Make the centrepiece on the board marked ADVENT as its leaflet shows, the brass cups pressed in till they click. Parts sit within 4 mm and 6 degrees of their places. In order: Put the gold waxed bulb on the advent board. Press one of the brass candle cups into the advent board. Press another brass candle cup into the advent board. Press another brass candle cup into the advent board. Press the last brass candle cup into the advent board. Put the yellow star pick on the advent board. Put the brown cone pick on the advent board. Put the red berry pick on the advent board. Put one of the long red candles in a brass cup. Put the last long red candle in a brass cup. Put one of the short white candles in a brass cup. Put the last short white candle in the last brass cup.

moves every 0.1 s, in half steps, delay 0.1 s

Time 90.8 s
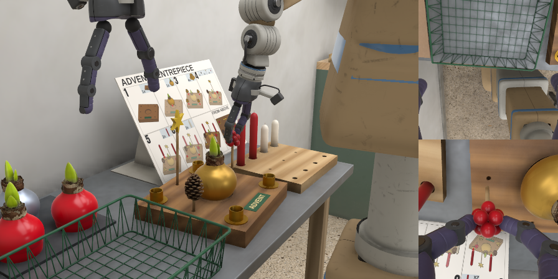C518 R515582501476597511454499411021t500480645i500519646e567488524 L470533400500600500547500588126t500575646i500426647e474446347

R505506492
R505514492
R505520494
R502520496
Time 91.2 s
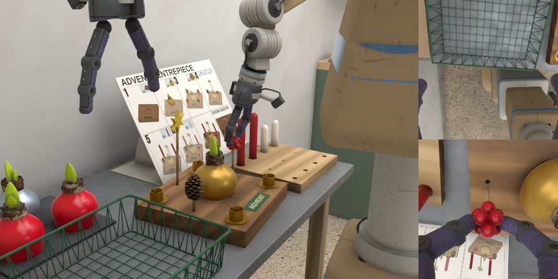C518 R515585500477597511454499411021t500480645i500519646e567491523 L470533400500600500547500588126t500575646i500426647e474446347

R500516498
R502512498
R502510498
R500506496
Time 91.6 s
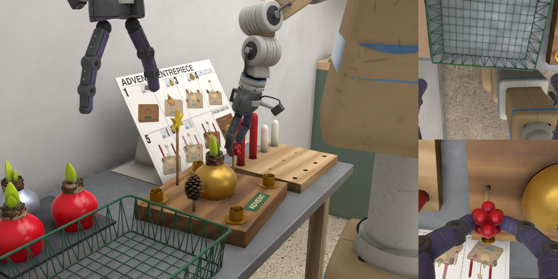C518 R515588500476597511454499411021t500480645i500519646e567493523 L470533400500600500547500588126t500575646i500426647e474446347

hold
R502498498
hold
hold
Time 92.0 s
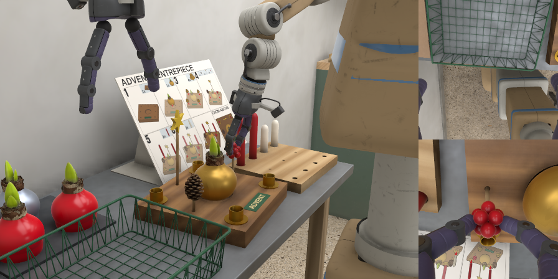C518 R515589500476597511454499411021t500480645i500519646e567493523 L470533400500600500547500588126t500575646i500426647e474446347

R502506498
R500514498
R500518498
R500518498
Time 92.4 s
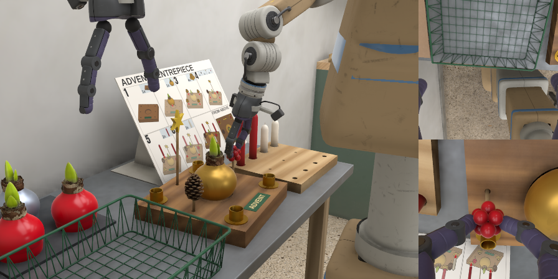C518 R515592500477597511454499411021t500480645i500519646e567495523 L470533400500600500547500588126t500575646i500426647e474446347

R502514498
R502506498
R502502498
hold
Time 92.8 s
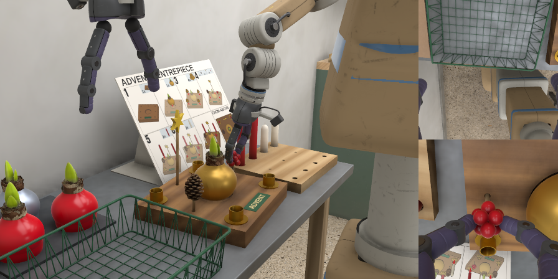C518 R515594500476597511454499411021t500480645i500519646e566497522 L470533400500600500547500588126t500575646i500426647e474446347

hold
hold
Rt500508498i500487496
R502498498t500501500i500499500
Rt500498500i500502500
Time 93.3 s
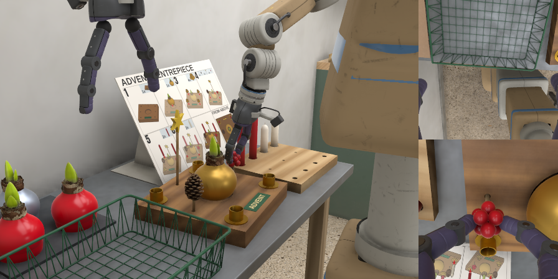C518 R515594500476597511454499411023t500480646i500519647e567497522 L470533400500600500547500588126t500575646i500426647e474446347

Rt500496500i500504500
Rt500489500i500511500
Rt500486500i500514500
Rt500491500i500510500
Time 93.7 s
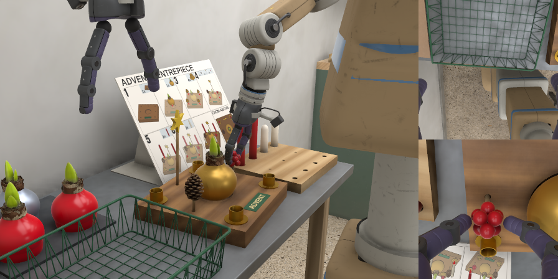C518 R515595500476597511454499411043t500469646i500529647e567497522 L470533400500600500547500588126t500575646i500426647e474446347

R500492498t500497500
R502474498e496478502
R504454502500502500500
R509440513500514498500
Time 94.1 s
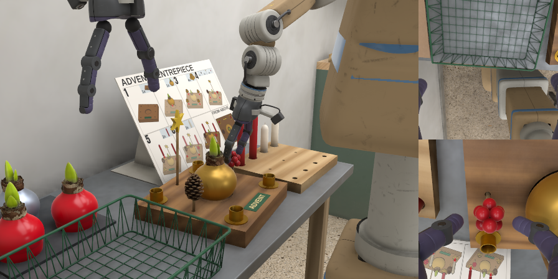C518 R516590500476597511454499411051t500466646i500534647e567493523 L470533400500600500547500588126t500575646i500426647e474446347

R514440522498526498500
R520450534496532496500
R523460545496536496500
R524468555496538496500
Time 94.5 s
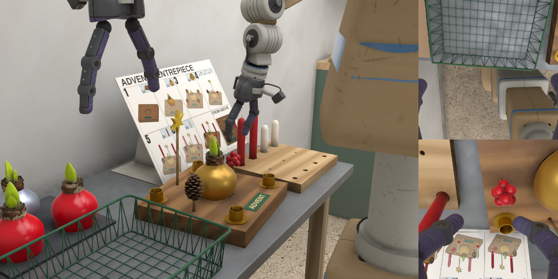C518 R519580507481597514436498424051t500466646i500534647e571487526 L470533400500600500547500588126t500575646i500426647e474446347

R524472559496538496500
R517480562496536496500
R511488562498536496500
R504498555498536496500
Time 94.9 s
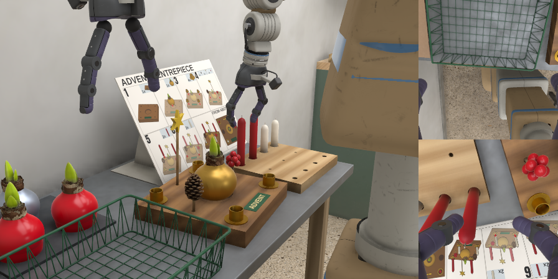C518 R523576521488598515418499443051t500466646i500534647e576485528 L470533400500600500547500588126t500575646i500426647e474446347

R497506544498532496500
R495510528498522498500
R498512516500512498500
R500506504502506500500
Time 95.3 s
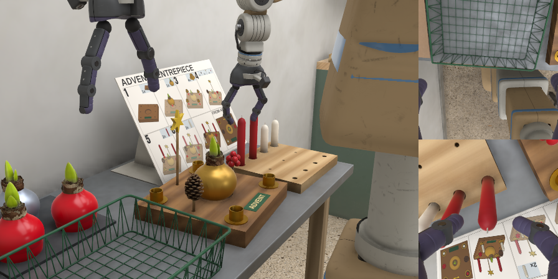C518 R522579528493599515409500458051t500466646i500534647e574486527 L470533400500600500547500588126t500575646i500426647e474446347

hold
hold
hold
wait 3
R500496496
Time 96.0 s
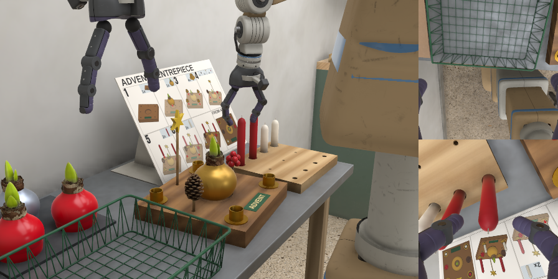C518 R522579528493598516409500459051t500466646i500534647e574487527 L470533400500600500547500588126t500575646i500426647e474446347

hold
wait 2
R502508496t500505500i500495500
R502520496
R502530498t500505500i500495500e489512495
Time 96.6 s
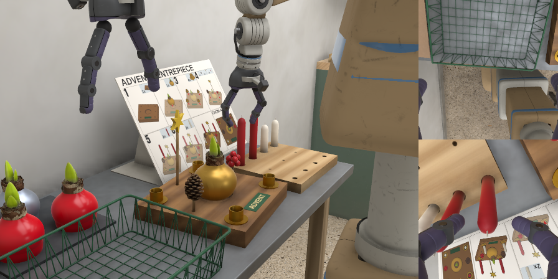C518 R522581528493598516409500459044t500469646i500531647e574488527 L470533400500600500547500588126t500575646i500426647e474446347

R500530498t500505500i500495500
R502524498t500505500i500494500
R502518496t500505500i500494500
R500508496t500505500i500494500
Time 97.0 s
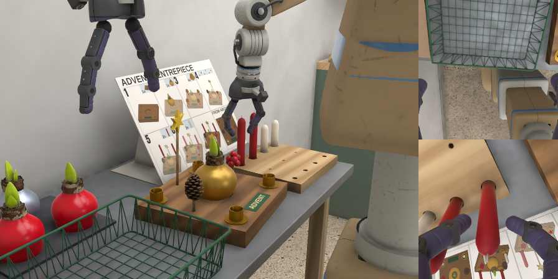C518 R522587528493598516409500459032t500475646i500524647e572490526 L470533400500600500547500588126t500575646i500426647e474446347

Rt500505500i500494500
Rt500505500i500494500
Rt500505500i500494500
R502496498t500505500i500494500
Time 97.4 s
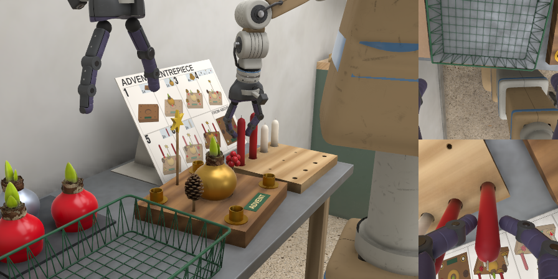C518 R522588528493598516409500459020t500481646i500518647e572491526 L470533400500600500547500588126t500575646i500426647e474446347

Rt500501500i500498499
Rt500505498i500491496
Rt500510496i500484493
Rt500513494i500481491
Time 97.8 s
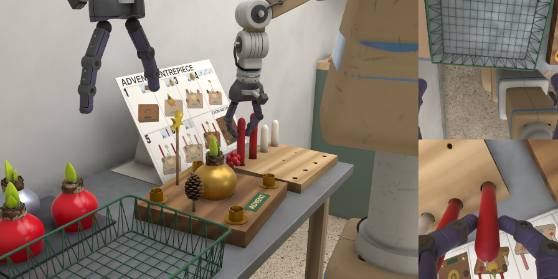C518 R522588528493598516409500459017t500482646i500516646e572491526 L470533400500600500547500588126t500575646i500426647e474446347

R502492496i500481492
R502474496t500513495
R498456496
R490446485
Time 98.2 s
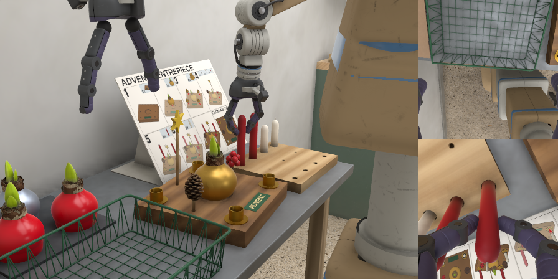C518 R522585528493598516409500459016t500483645i500516646e573490526 L470533400500600500547500588126t500575646i500426647e474446347

R477444471500498500500
R459446449500492500500
R443448429500488500500e435464467 Le500502502
R439452419500486498500e422458455
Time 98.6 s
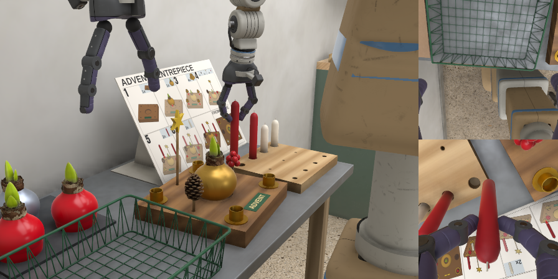C518 R514573519491598515411499455016t500483646i500516646e566483523 L470533400500600500547500588126t500575646i500426647e474446347

R439454417500486498500e425454449
R441456413500486500500e428460444
R443458411500488500500e432460438
R444464407498486500500e433464430
